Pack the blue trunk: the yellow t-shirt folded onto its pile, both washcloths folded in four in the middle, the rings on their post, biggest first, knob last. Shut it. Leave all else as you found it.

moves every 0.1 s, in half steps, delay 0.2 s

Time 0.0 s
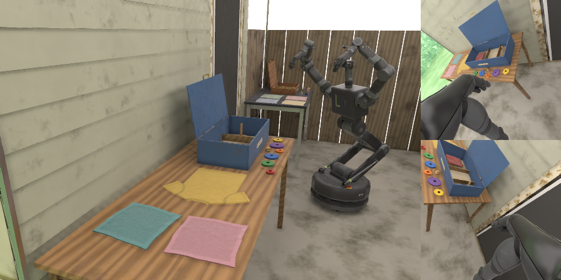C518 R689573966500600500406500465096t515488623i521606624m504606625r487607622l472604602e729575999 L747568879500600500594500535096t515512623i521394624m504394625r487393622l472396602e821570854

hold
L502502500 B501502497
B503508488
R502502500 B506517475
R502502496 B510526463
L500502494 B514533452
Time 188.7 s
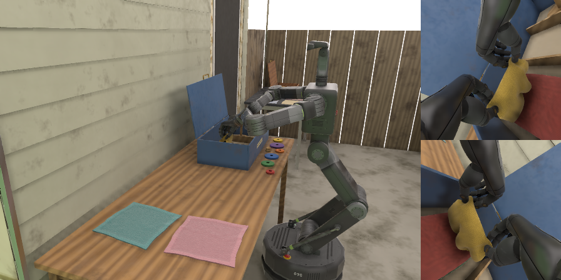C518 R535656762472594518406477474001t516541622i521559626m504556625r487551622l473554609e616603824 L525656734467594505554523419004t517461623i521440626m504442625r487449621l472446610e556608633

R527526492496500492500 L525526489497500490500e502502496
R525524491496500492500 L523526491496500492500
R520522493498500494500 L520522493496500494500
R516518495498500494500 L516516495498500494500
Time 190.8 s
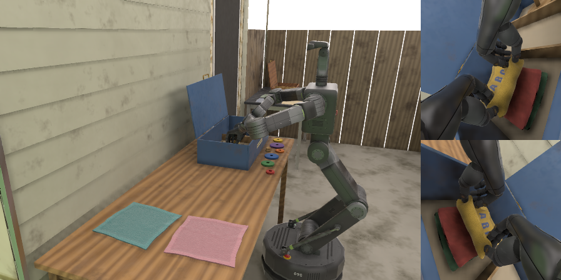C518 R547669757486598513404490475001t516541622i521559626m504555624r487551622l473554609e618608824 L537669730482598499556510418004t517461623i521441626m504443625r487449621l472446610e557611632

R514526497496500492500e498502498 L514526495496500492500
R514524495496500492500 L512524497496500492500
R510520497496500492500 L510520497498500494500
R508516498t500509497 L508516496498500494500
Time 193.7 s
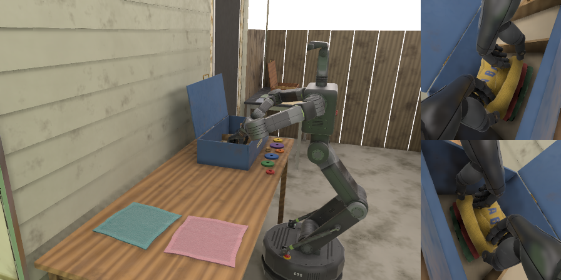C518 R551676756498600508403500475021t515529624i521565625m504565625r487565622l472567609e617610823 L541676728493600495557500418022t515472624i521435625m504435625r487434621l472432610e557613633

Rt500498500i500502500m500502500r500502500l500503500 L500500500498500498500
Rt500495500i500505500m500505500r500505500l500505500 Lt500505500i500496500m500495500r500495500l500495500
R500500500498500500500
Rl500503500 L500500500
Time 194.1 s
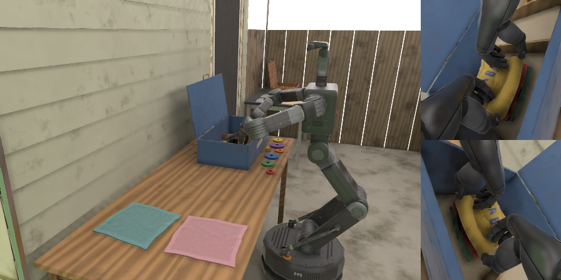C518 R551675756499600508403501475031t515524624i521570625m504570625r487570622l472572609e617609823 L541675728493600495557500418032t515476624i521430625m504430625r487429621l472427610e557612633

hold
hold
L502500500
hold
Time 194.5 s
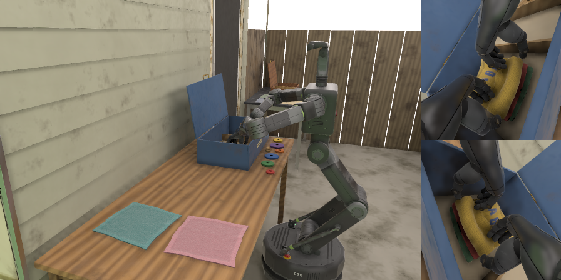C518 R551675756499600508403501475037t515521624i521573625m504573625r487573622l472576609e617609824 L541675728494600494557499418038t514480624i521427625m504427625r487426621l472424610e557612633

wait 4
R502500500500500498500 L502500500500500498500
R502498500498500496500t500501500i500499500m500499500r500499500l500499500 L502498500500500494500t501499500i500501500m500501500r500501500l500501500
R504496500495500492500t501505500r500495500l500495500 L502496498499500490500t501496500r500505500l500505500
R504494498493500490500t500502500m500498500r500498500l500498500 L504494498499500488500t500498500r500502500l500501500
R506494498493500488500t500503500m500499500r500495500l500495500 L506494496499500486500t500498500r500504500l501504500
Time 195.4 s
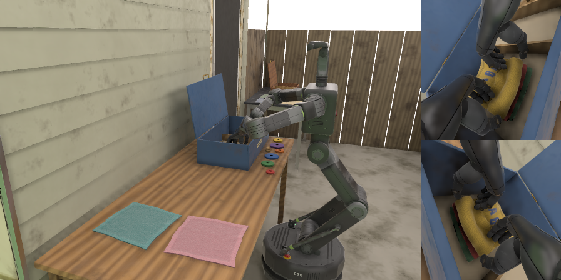C518 R551675756501600507403502475037t515521624i521572625m504572625r487573622l472575609e617609824 L541675728496600494557497418037t515479624i521428625m504427625r487427621l472425610e557612633

R508494498491500485500t500506499i500497500m500498500 L508496496497500484500t500494499i500503500m500502500r500503500l501503500
R510498499491500485500t500499500i500501500m500501500r500499500l500499500 L508498495497500484500t500501500i500499500m500499500r500501500l500501500
R512500499491500485500t500504499i500498500m500499500r500498500l500498500 L510498497497500482500t500497500i500501500m500501500r500502500l500502500
R514502495491500485500t500498500m500498500r500501500l500501500 L512500495499500482500t500501501m500501501r500499500l500499500
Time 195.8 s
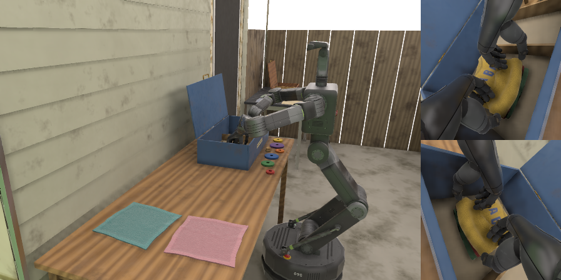C518 R553674755509600501404509475029t515526624i521571625m504571625r487568622l472570609e617607824 L543674728506600493556490418031t515475624i521430625m504428625r487431621l473429610e556610633

R516502493489500485500t500501500i500499500m500499500r500498500l500498500 L514502495499498482500t500499500m500501500r500502500l500502500
R516504495489502485500t500505500i500498500m500499500 L516504493497498482500t500494499i500503500m500502500r500502500l500502500
R516506495491502485500t500498500i500500501m500501500r500499500l500499500e502496502 L516506493497500484500t500499501m500504500r500501500l500501500
R514508497493500488500t500502500i500498500m500499500r500498500l500498500 L514508495497500486500t500498500i499500500m500501500r500501500l500502500
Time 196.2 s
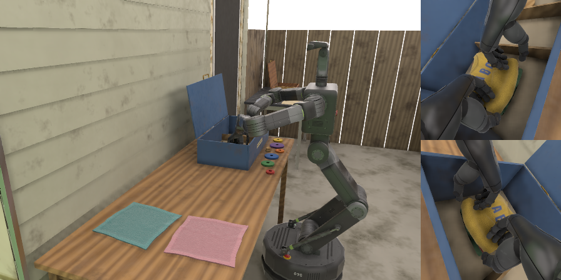C518 R556674754519598494405517474029t515526624i521570625m504570625r487567622l472569609e618607824 L545674727518598492555483418030t515475624i521430625m504429625r487432621l473430610e556609633

R512510495495500490500t500497501i500499500m500498500r500501500l500501500 L512512497497500490500t500502501i500500501m500501500r500499500l500499500
R508512496496500492500t500503500i500498499m500499500r500498500l501498500 L510512499496500492500i500501501m500501500
R506510498t501508498i500496499m500498499 L506510498i500502500
R504506500500500498500t500499500i500499500m500499500r500502500l500502500
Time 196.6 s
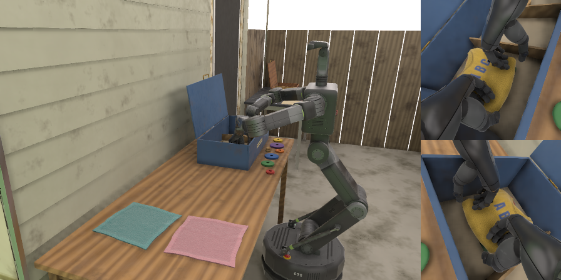C518 R559675753527596489406524474027t515527624i521568625m504569625r487566622l472568609e618607825 L548675726527596490553476419027t515473624i521431625m504431625r487433621l472431610e556609633

Rl500503500
Rm500500501
Rr500501500
hold
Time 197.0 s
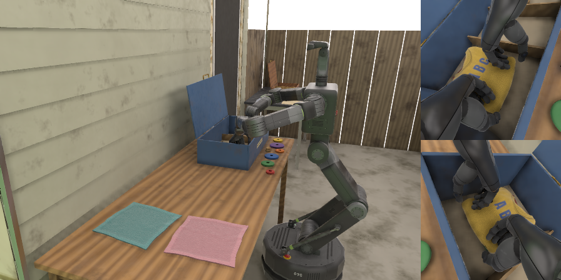C518 R559676753529595489407525474025t515528624i521567625m504568625r487568622l472570609e618607824 L549676725528595489553475419026t515473625i521433625m504432625r487432621l472430610e556610634

hold
R502500498 L502500500
R500494500 L502494500
R500484500i500501500 L500484500t500501500
R498472502 L498472502
R496462502t500499500m500501500r500501500 L496462502i500499500m500499500r500499500
R494454504500500502500 L494454504502500502500e496474496
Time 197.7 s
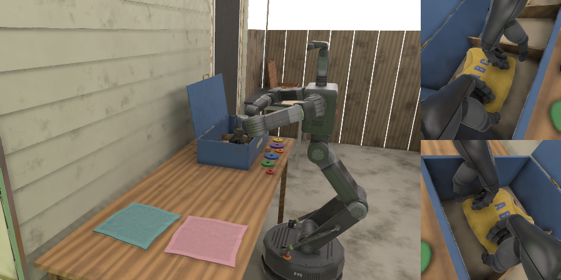C518 R559674753529595489407525474026t515526624i521567625m504568625r487568622l473570609e618607824 L548674725528595489553475419026t515474625i521433625m504432625r487432621l472430610e556609634

R492448504502500504500l500501500 L494448502l500499500e496472496
R492444504502500506500 L492444504502500506500e496470496
R492442504504500508500t500499500i500501500 L492442502502500508500t500501500i500499500r500499500e498474494
R494442508503500510500 L488442501503500510500e498470494
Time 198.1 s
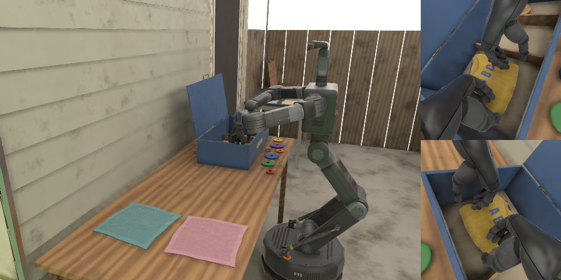C518 R557665754527596490406523474028t515526624i521568625m504569625r487569622l473570609e618602825 L547665726527596490553476419028t515474625i521432625m504431625r487431621l472430610e555605633

R493444510505500512500r500501500l500501500 L488444499505500512500m500499500l500499500
R493446514505500512500 L486446495505500514500
R495446514505500512500 L489446491505500514500
R501446512505500514500e515466513 L493446490505500514500
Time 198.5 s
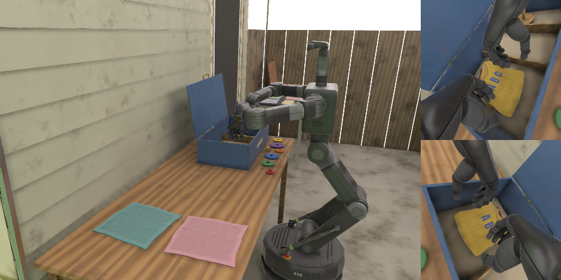C518 R555653755520598493405517475029t515525624i521569625m504569625r487569622l473571609e618597827 L544653726520598493555483418029t515475625i521431625m504431625r487430621l472429610e555599632

R507446514505500514500 L497448486505500512500
R513448517505500514500 L499448480505500514500
R517452521505500514500 L502452474505500514500
R521458521505500514500 L502456472505500514500
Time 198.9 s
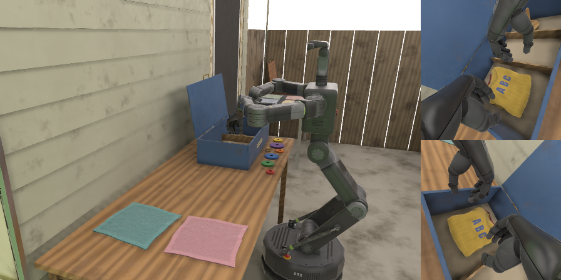C518 R555642758510599496404509475029t515525624i521569625m504569625r487570622l473572609e621590829 L542643724511599496556491418029t515475625i521431625m504431625r487430621l472428610e557595628

R523462521505500512500 L504462470503500510500
R519472515504500508500 L503472476504500508500
R513480513502500506500 L503482482502500506500
R508492506 L503492490
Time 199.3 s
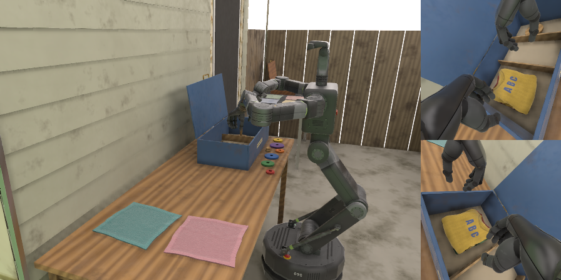C518 R558634763501600499403501475029t515525624i521569625m504569625r487570622l473572609e627587833 L542634719502600499557498418029t515475625i521431625m504431625r487430621l472428610e560592621

hold
hold
hold
hold
hold
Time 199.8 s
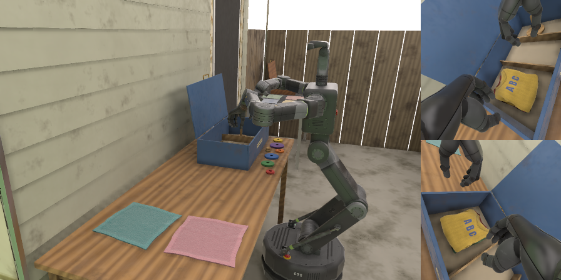C518 R560632764500600500403500475029t515525624i521569625m504569625r487570622l473572609e630586835 L542632717500600500557500418029t515475625i521431625m504431625r487430621l472428610e561591618

L500502500
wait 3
B500501500
B500504500
R500502498 B499509500
B499514500
R500502496 B498519500
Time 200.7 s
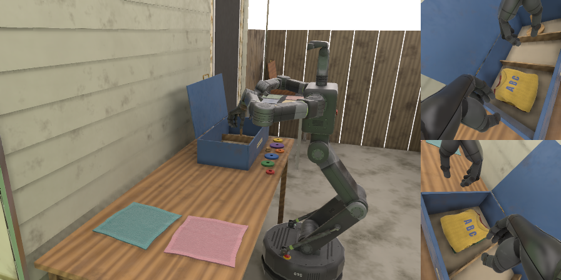C518 R559632763500600500403500475029t515525624i521569625m504569625r487570622l473572609e629586834 L542633717500600500557500418029t515475625i521431625m504431625r487430621l472428610e561591618

B498524500
B497528500
B497532500
B497536500
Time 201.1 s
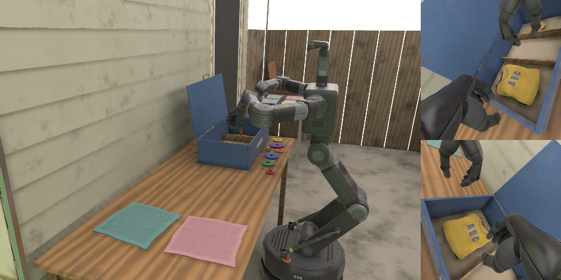C518 R557633756500600500403500475029t515525624i521569625m504569625r487570622l473572609e627586827 L540633709500600500557500418029t515475625i521431625m504431625r487430621l472428610e559591610

B497540500
B496544500
B495548500
B495551500
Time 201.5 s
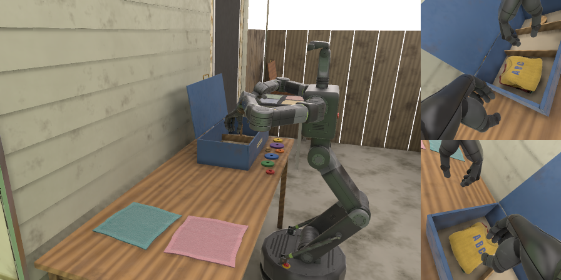C518 R553633741500600500403500475029t515525624i521569625m504569625r487570622l473572609e623586812 L536633695500600500557500418029t515475625i521431625m504431625r487430621l472428610e555591596

B495553500
B495557500
B495561500
B495563500
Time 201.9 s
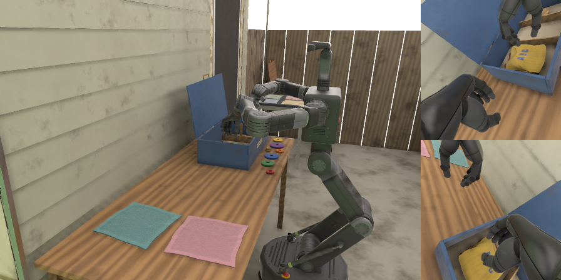C518 R547633720500600500403500475029t515525624i521569625m504569625r487570622l473572609e617586791 L530633674500600500557500418029t515475625i521431625m504431625r487430621l472428610e549591575

B494565500
B494566500
B494567501
B494569501
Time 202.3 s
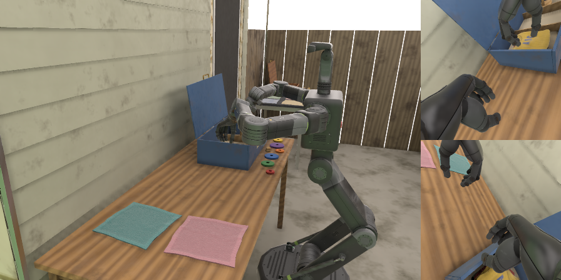C518 R540633695500600500403500475029t515525624i521569625m504569625r487570622l473572609e610586766 L522633648500600500557500418029t515475625i521431625m504431625r487430621l472428610e542591549

B494569500
B494570500
B494570500
B494569500
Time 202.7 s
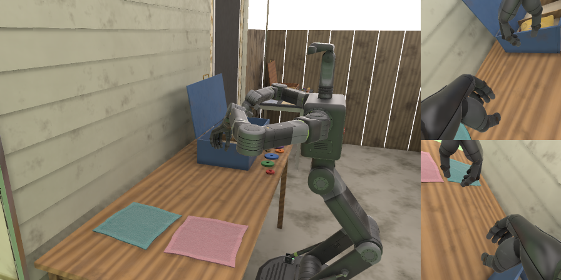C518 R532633666500600500403500475029t515525624i521569625m504569625r487570622l473572609e602586738 L515633620500600500557500418029t515475625i521431625m504431625r487430621l472428610e534591521

B494569500
B493568500
B493568500
B494566500
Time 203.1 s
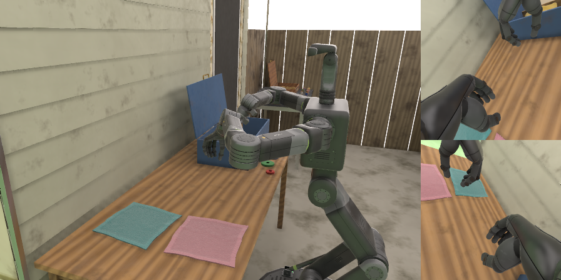C518 R524633638500600500403500475029t515525624i521569625m504569625r487570622l473572609e594586709 L506633591500600500557500418029t515475625i521431625m504431625r487430621l472428610e526591493

B495564500
B495561500
B495559500
B495556500
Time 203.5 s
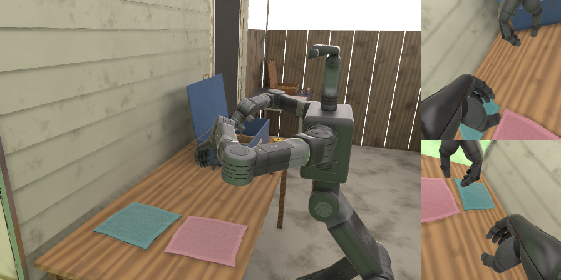C518 R516633610500600500403500475029t515525624i521569625m504569625r487570622l473572609e586586681 L499633563500600500557500418029t515475625i521431625m504431625r487430621l472428610e518591465

B495553500
B495550500
B496547500
B496543500
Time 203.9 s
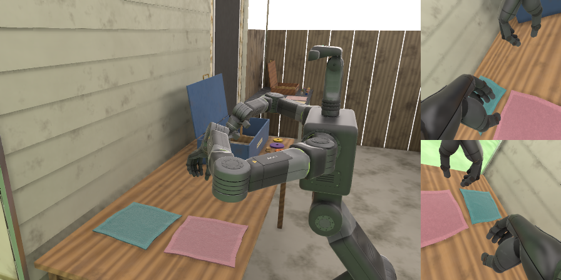C518 R510633587500600500403500475029t515525624i521569625m504569625r487570622l473572609e580586658 L492633540500600500557500418029t515475625i521431625m504431625r487430621l472428610e512591442

B497539500
B497535501
B497531500
B497526500
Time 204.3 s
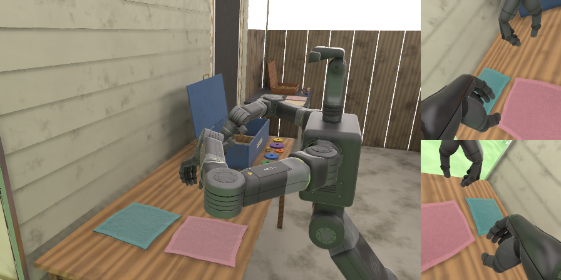C518 R505633569500600500403500475029t515525624i521569625m504569625r487570622l473572609e575586640 L487633522500600500557500418029t515475625i521431625m504431625r487430621l472428610e507591424

B498521500
B499517500
B499512500
B499508500
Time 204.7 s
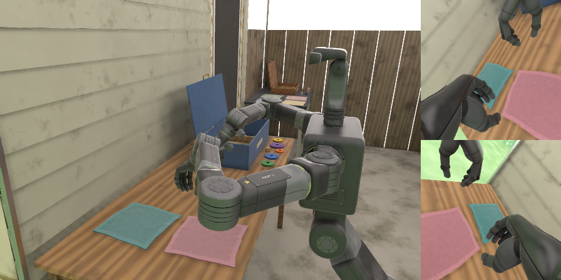C518 R502633557500600500403500475029t515525624i521569625m504569625r487570622l473572609e571586629 L484633511500600500557500418029t515475625i521431625m504431625r487430621l472428610e504591412

hold
hold
hold
hold
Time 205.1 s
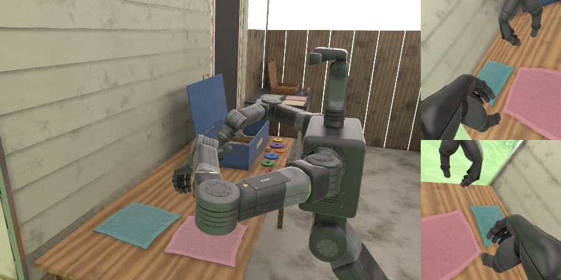C518 R501633554500600500403500475029t515525624i521569625m504569625r487570622l473572609e570586625 L483633507500600500557500418029t515475625i521431625m504431625r487430621l472428610e503591409

hold
R500502500e498508500 Le498510500
R498508504500502500500 L498508500500498500500
R494516508500504500500 L492516502500494500500
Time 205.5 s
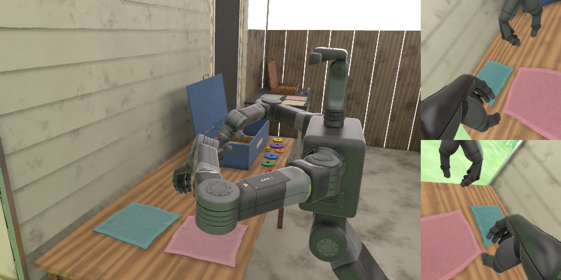C518 R501633554500600500403500475029t515525624i521569625m504569625r487570622l473572609e571586625 L483633507500600500557500418029t515475625i521431625m504431625r487430621l472428610e503591409

R485522509500508500500 L484522503500492500500
R481536513500510500500r500499500 L480536503500488500500m500501500
R477546517500512500500 L478546503500486500500
R473550520500514500500i500501500l500499500 L474550504500484500500
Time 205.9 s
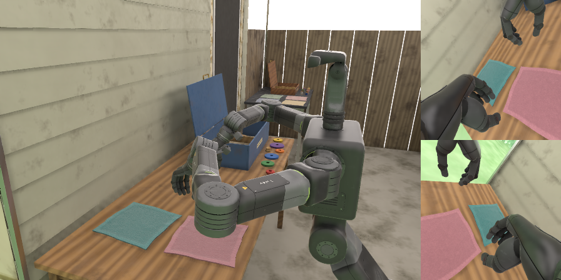C518 R499635555500600500403500478029t515525624i521569625m504569625r487570622l473572609e570588625 L482635508500600500559500420029t515475625i521431625m504431625r487430621l472428610e502593410

R473554520500516500500i500499500 L474554504500482500500
R473554520500516500500i500501500 L472556504500482502500t500499500i500501500r500501500l500501500
R475556518500516500500t501504500i500498500m500498500 L474556504500482502500
R475556516500514500500t500501500i500499500m500499500 L474556504500482502500
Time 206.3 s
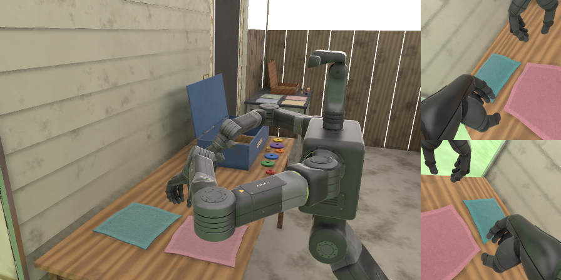C518 R494644559500600500401500487029t515525624i521569625m504569625r487569622l472571609e568593624 L476644508501600500567499426029t515475625i521431625m504431625r487430621l472428610e501598412

R475556513500514502500t501503500m500499500e485524489 L476554505500482500500e495520516
R475556513502516502500t500499500m500501500 L478556507500482500500e493520520
R475556511502516500500 L477556509500482500500
R475556511500514500500 L480558507500482500500
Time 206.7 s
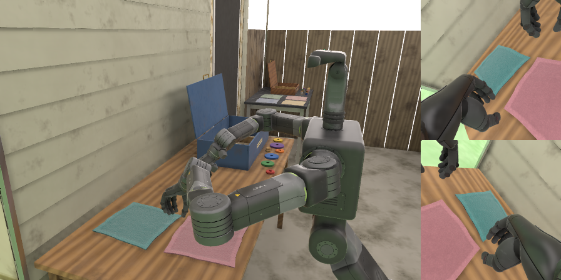C518 R489655562500600499400500497026t515527624i521568625m504567625r487569622l472571609e566599623 L471655509500600500576500435028t515474625i521432625m504431625r487431621l472429610e500603415

R475556511500512500500 L477556509500484500500
R473558510500510498500 L475556509500486500500
R473558510500510498500 L475558511500486500500
R473558508500510498500 L477558509498486498500
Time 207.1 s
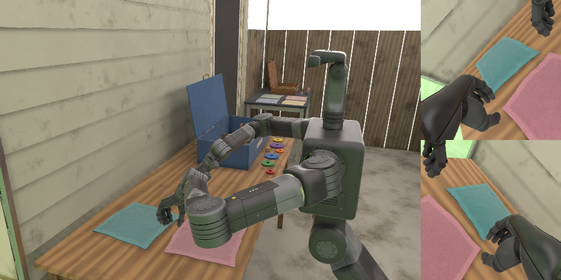C518 R484666564500600500400500506027t515526624i521568625m504568625r487569622l472571609e563605620 L466666511501600500583499444028t515474625i521432625m504431625r487431621l472429610e499608419

R477558509500512500500 L479558509498486498500
R482558507500512498500e483526479 L481558509498486498500e496524530
R486560505500510498500e485524479 L488560505500486500500e498524526
R490558503500510498500 L492560504500488500500
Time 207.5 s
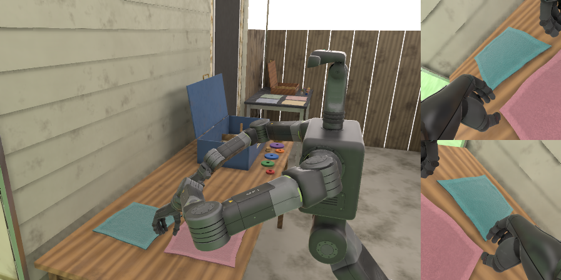C518 R478677566502600500401502513027t515526624i521568625m504568625r487569622l472571609e559611615 L462677513502600499588497453028t515474625i521432625m504431625r487431621l472429610e498614425

R496556502 L496556502500492500500
R500550502 L500550500
R502538500 L502538500
R502528498 L502528500
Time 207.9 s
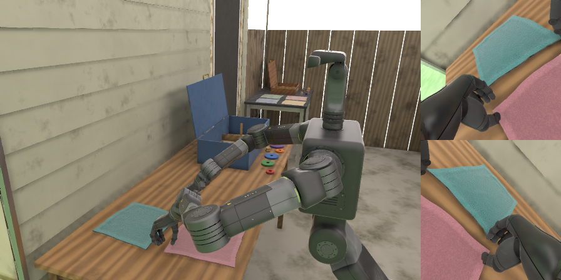C518 R476688567504600499402504520027t515526624i521568625m504568625r487569622l472571609e557616611 L459689514503600499591496460028t515474625i521432625m504431625r487431621l472429610e498619430

L500514500
R502506500
hold
Lt501500500
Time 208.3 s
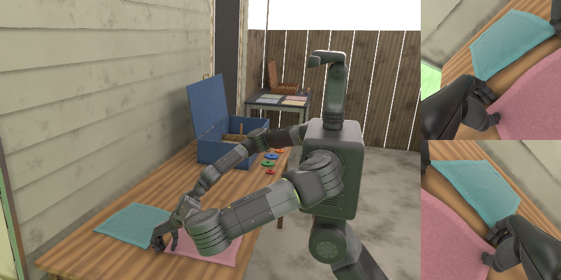C518 R476694567504600500402504520027t515526624i521568625m504568625r487569622l472571609e557620610 L459694514503600499592497460028t514475625i521432625m504431625r487431621l472429610e499622431

Rt500499501
Rt500501500m500499500r500495500l500496500 L502504498t501497499r500504500l500504500
R502502500t500505499i500498499m500498499r500494500l500494500 L504504498t501493499i500502500m500502500r500505500l500505500
R504502498t500503500i500497500m500496500r500497500l500497500 Lt500496500i500504500m500504500r500503500l500503500
R504502498t500504500i500499500m500499500r500498500l500497500 L504502496t501497500i500501500m500501500r500502500l500503500
R504502498t500500501i500501501m500499501l500499500 L504502496t500500501i500501500m500502500
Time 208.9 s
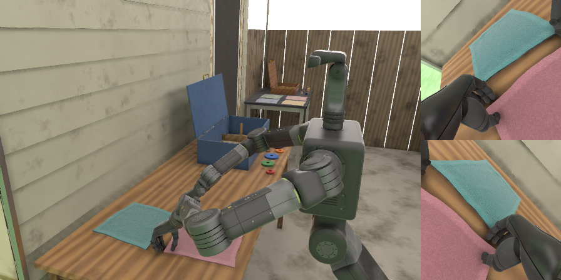C518 R476694567504600500402504520026t515527624i521567625m504568625r487565622l472568609e557620610 L460694514503600499592497460026t515473624i521432625m504432625r487434621l472432610e499622431

R504502500t500499500i500499500r500498500 L506504496t500499500r500503500l500503500
R506502498t501503499m500498500r500497500l500497500 Lt500496499i500503500m500502500r500504500l500503500
Rt501508498i500495499m500496499r500497500 L506504496t501491498i500506499m500503499r500504500l500503500
R506502498t501510497i500495498m500496498l500497500 Lt501490498i500506499m500504499
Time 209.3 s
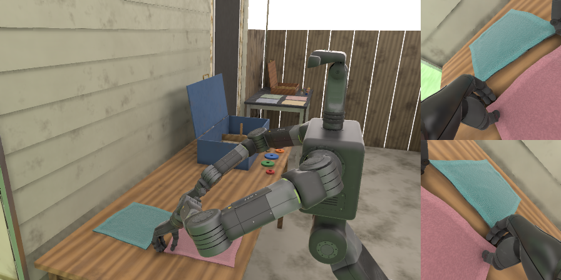C518 R477694567504600500402504520021t515530624i521567625m504566626r487563622l472565609e558620610 L460694514503600499592497460020t515470624i521434625m504435625r487436621l472435610e499622430

R504502500i500495499r500498500 L504502498t501491498i500505499r500502500l500502500
R504502500m500498499l500499500 L504502498i500504499m500503499r500502500l500502500
R504502500 L506502498t500494498i500504499m500503499r500502500l500502500
R506502498 L506502496m500502500r500502500l500502500
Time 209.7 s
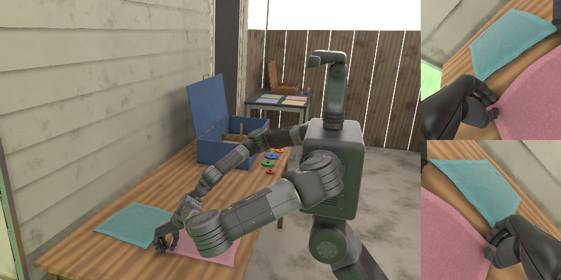C518 R478694567504600500402504520008t516538622i521561624m504562624r487560622l472562609e558620611 L461694513503600499592497460010t516463623i521439625m504437625r487440621l472438610e499622430

R506502498t500502500r500499500l500499500 Lt500497499m500502500
Rm500499500 L504502498
R504502498i500499500 L504502498t500498500i500502500r500501500l500501500
R504502498t500502500i500498500m500498500r500499500l500499500 L504502498t500498500i500503500m500501500
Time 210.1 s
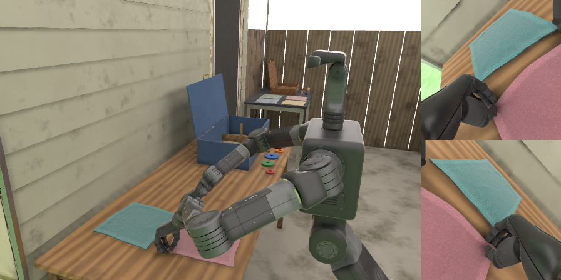C518 R478694567504600500402504520006t516540621i521560624m504561624r487559622l472561609e558620611 L462694513503600499592497460003t516459622i521442624m504440624r487443621l472441610e499622429

R504502500 Lt500498499r500501500l500501500
Rr500499500l500499500 Lt500497499m500502500r500502500l500502500
Rt500502500i499497499m500498500r500499500l500498500 Li500503499
R502502500r500499500
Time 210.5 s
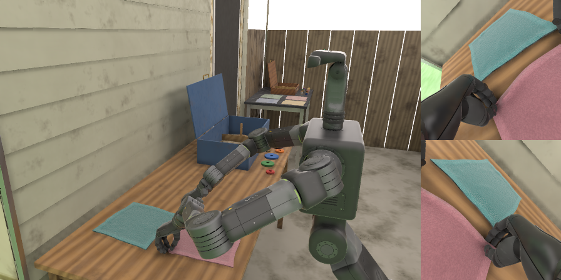C518 R479694567503600500402503520004t516541622i521560625m504560624r487558622l472560609e559620611 L462694513503600499592497460001t515458622i521443625m504441624r487444621l472442610e499622429

Rt500503499i500496499r500499500
Ri500496499m500497499r500499500 Li499503499m500501500
R502502500r500499500 L502500500
R504496500 L504494498
R508488498r500499500 L508488496t501497499i500504499r500501500l500501500
R512478497 L512478497
R516468493l501499500e505480514 L518468495m500501499
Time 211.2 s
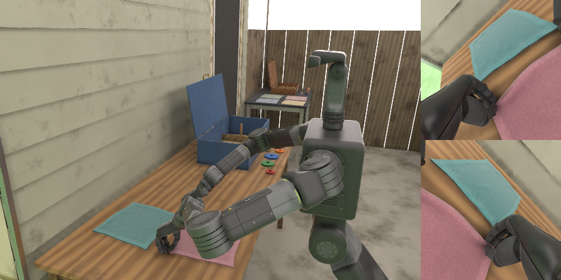C518 R479694567504600500402504520003t516542622i521560624m504559625r487556622l472558609e559620611 L462694513503600499592497460000t515458622i521443624m504443625r487445621l472443610e500622429

R524462493500500502500e509476517 L522460493e497478484
R531458490 L529458492500500502500t500496499m500501500e499478482
R533458490500500502500 L533460490e501480480
R535460488500500504500 L537460488502500502500e503486478
